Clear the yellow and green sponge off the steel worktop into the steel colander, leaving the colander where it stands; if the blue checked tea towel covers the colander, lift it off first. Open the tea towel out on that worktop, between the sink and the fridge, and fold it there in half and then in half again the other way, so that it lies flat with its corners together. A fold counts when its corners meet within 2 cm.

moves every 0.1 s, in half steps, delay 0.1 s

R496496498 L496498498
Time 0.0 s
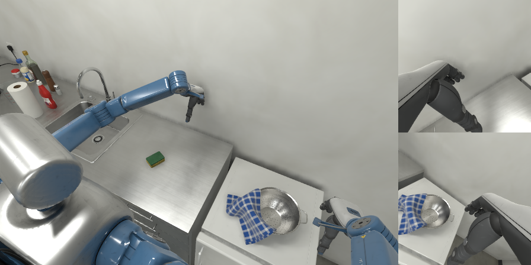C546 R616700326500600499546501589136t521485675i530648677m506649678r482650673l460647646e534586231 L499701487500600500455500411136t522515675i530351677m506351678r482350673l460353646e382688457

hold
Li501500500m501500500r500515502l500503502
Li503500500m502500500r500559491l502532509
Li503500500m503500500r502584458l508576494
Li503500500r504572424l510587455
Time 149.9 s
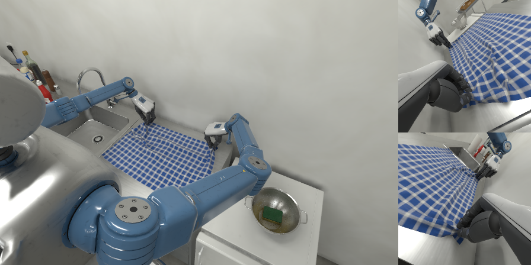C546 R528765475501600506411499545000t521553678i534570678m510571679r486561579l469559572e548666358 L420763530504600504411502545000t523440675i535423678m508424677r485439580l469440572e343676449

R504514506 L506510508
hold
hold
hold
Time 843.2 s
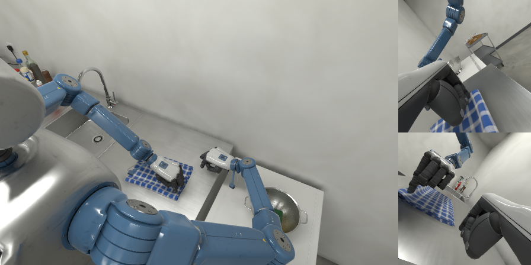C546 R513762433455585528428447545000t530562614i525568677m509562606r486557594l469555585e558689305 L476762399531594484416535542000t530437614i524432677m509438605r485442594l469445585e351654459

hold
hold
hold
L498506496
L498512494
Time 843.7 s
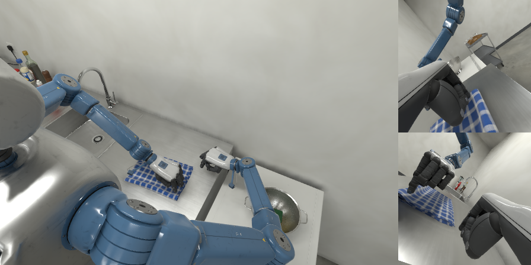C546 R512762434455585528428447545000t530562614i525568677m509562606r486557594l469555585e558689305 L476762399531594484416535542000t530437614i524432677m509438605r485442594l469445585e350654459

L498516494
L496514494
L496514496
L496512496
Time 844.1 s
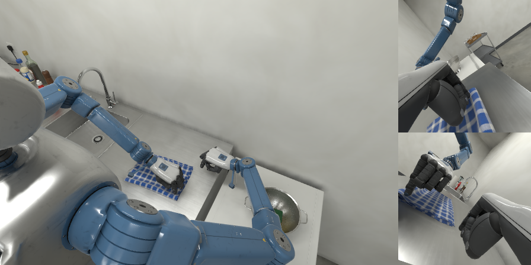C546 R512762434455585528428447545000t530562614i525568677m509562606r486557594l469555585e558689305 L476765398531594484416535542000t530437614i524432677m509438605r485442594l469445585e350657458

L498506496
hold
hold
hold
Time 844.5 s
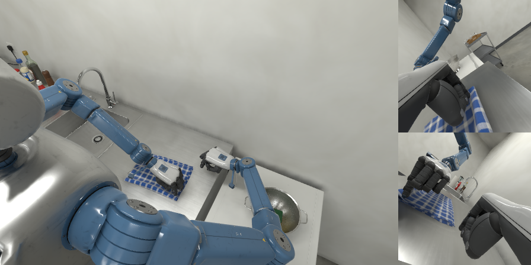C546 R512762434455585528428447545000t530562614i525568677m509562606r486557594l469555585e558689305 L476767397531594484416535542000t530437614i524432677m509438605r485442594l469445585e350658457

L496498498
L496498496
L496498494
L496498494
L494498496
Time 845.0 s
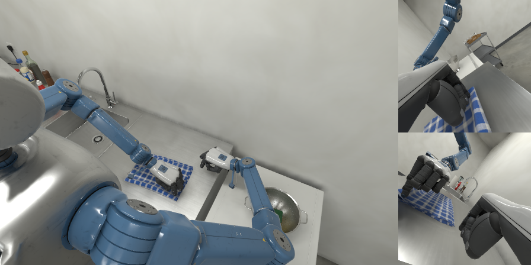C546 R512762434455585528428447545000t530562614i525568677m509562606r486557594l469555585e558689305 L475767397531594484416535542000t530437614i524432677m509438605r485442594l469445585e350659457

L494498496
hold
hold
hold
L502494502
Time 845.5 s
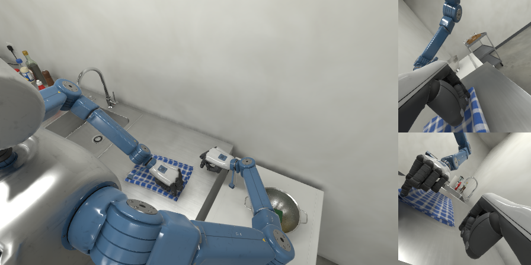C546 R512762434455585528428447545000t530562614i525568677m509562606r486557594l469555585e558689305 L475767396531594484416535542000t530437614i524432677m509438605r485442594l469445585e350659457

L506490504
L506494506
L504502506
L502508502
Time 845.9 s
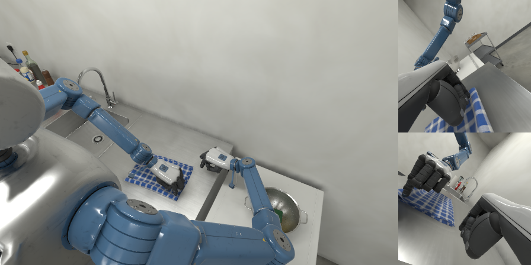C546 R512762434455585528428447545000t530562614i525568677m509562606r486557594l469555585e558689305 L476766397531594484416535542000t530437614i524432677m509438605r485442594l469445585e351658458

L500506498
L496502496
hold
hold
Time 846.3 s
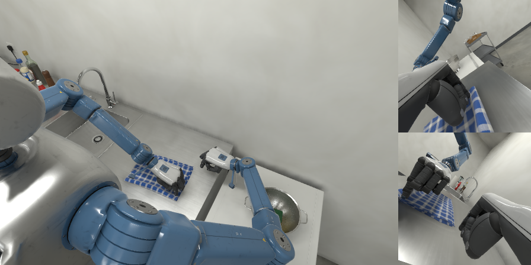C546 R512762434455585528428447545000t530562614i525568677m509562606r486557594l469555585e558689305 L477768397531594484416535542000t530437614i524432677m509438605r485442594l469445585e351659457

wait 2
L498500498
L496498494
hold
L494498494
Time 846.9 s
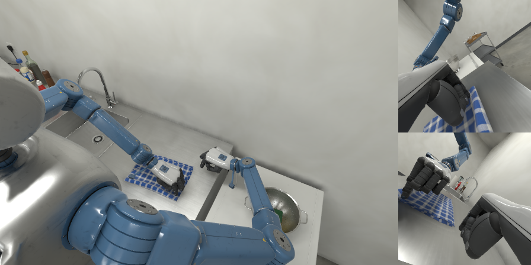C546 R512762434455585528428447545000t530562614i525568677m509562606r486557594l469555585e558689305 L477768397531594484416535542000t530437614i524432677m509438605r485442594l469445585e351659457

L494500494
L496498494
Li500499500
hold
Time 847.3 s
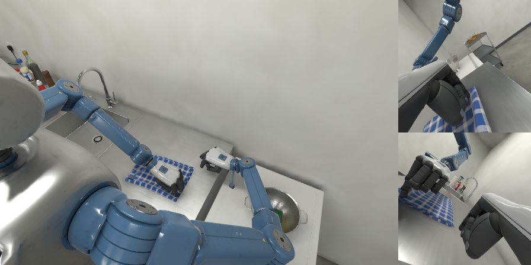C546 R512762434455585528428447545000t530562614i525568677m509562606r486557594l469555585e558689305 L476768396531594484416535542000t530437614i524432677m509438605r485442594l469445585e351659457

L496500498
Li500501500
Li500503499
Li500502499
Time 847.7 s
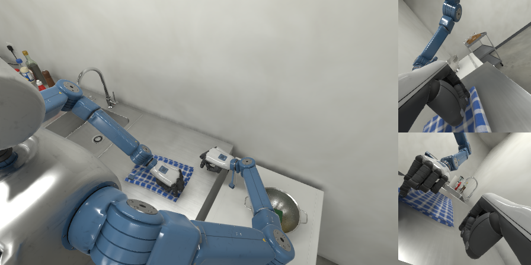C546 R512762434455585528428447545000t530562614i525568677m509562606r486557594l469555585e558689305 L476768396531594484416535542000t530437614i524432677m509438605r485442594l469445585e351660457

hold
L498498500i500502499
Li501506498
Li501507498
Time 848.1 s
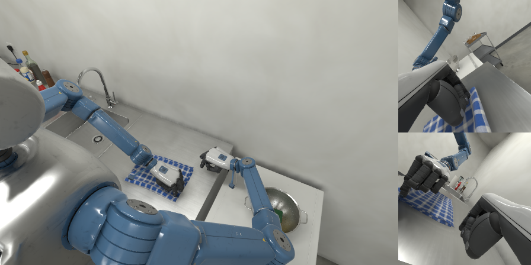C546 R512762434455585528428447545000t530562614i525568677m509562606r486557594l469555585e558689305 L476768396531594484416535542000t530437614i525434676m509438605r485442594l469445585e351660457

Li501506498
Li501504498
Li500500499
Li500500499
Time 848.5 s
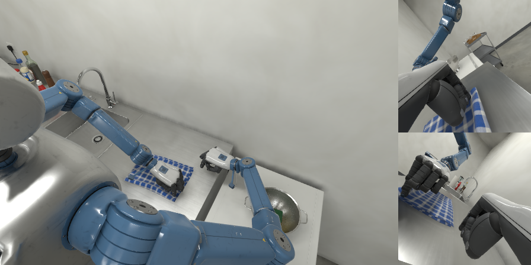C546 R512762434455585528428447545000t530562614i525568677m509562606r486557594l469555585e558689305 L476768396531594484416535542000t530438614i526440674m509438605r485442594l469445585e351660457

hold
Li500498502
Li499496502
R496498498498502498500 L498498498
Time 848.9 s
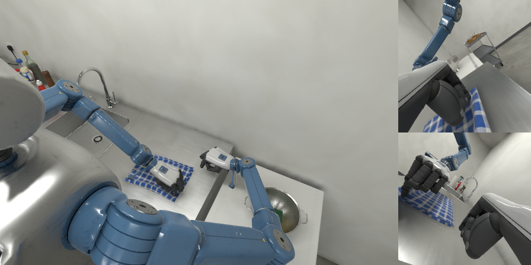C546 R512762434455585528428447545000t530562614i525568677m509562606r486557594l469555585e558689305 L476768396531594484416535542000t530437614i526439674m509438605r485442594l469445585e351660457

R494496496494506498500 L500498498i499496501
R490496496488512497500e512482497 L502498496t500499500i499496501
R486496495482520495500e520472493 L502498496
R482494493480524493500e524466491 L502498496i499495502
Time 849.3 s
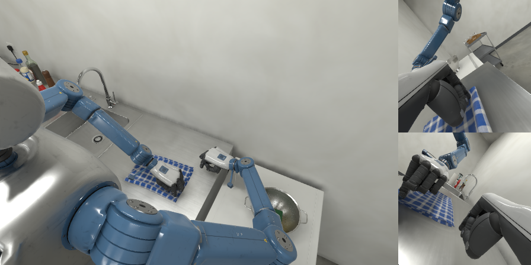C546 R512762433457587526430450551000t530562614i525568677m509562606r486557594l469555585e560687303 L476768396531594484416535542000t530438614i525436675m509438605r485442594l469445585e351660457

R482494491478528493500e528460493 L502498496
R482492493478528493500 L502498496i499495502
R482494493478528493500 L502498496i499495502
R482494495478526491500 L502498496
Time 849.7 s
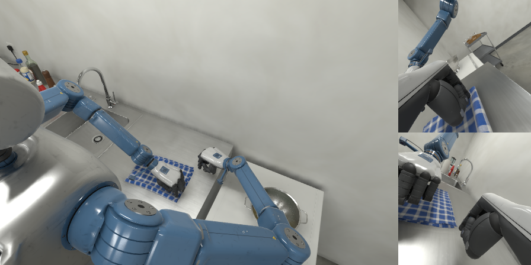C546 R509762431466592518439464571000t530562614i525568677m509562606r486557594l469555585e566677301 L477768395531594484416535542000t530437614i524432677m509438605r485442594l469445585e352660457

R482494495478524493500
R484494495480522493500
R484496495482522495500
R484496495482522495500e501490520 Li500499500
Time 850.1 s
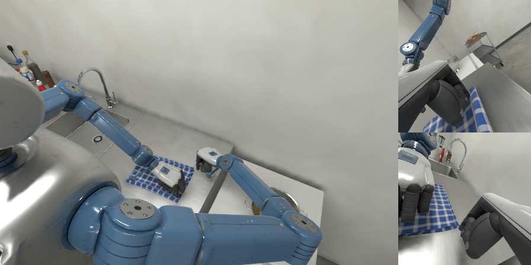C546 R507762430474596508452480586000t530562614i525568677m509562606r486557594l469555585e572665307 L478768395531594484416535542000t530437614i524431677m509438605r485442594l469445585e353660457

R484498493482522495500e490520508
R478504491484526495500e484538497
R473508487486530495500e482544493 Li499496501
R467516484492534496500e477550485
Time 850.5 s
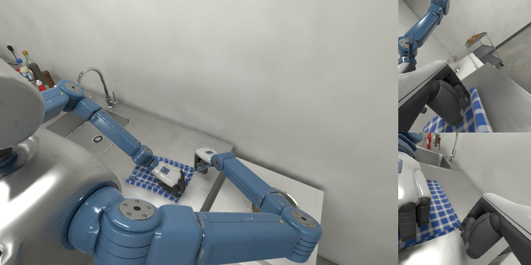C546 R504763428478597499468494594000t530562614i525568677m509562606r486557594l469555585e571666307 L478768395531594484416535542000t530437614i525433676m509438605r485442594l469445585e353660457

R465520482498534498500e475554477
R469520483500528500500
R477514489500520500500 Li499497501
R488506495
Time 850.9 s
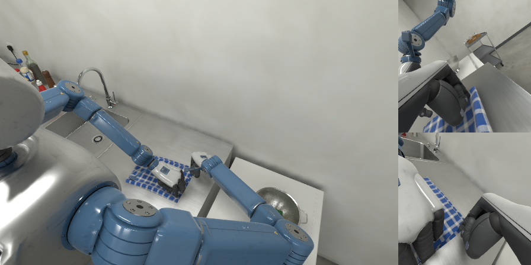C546 R498767425478598500490498600000t530562614i525568677m509562606r486557594l469555585e567676302 L478768395531594484416535542000t530437614i525433676m509438605r485442594l469445585e353660457

hold
Li500499500
R496500498
hold
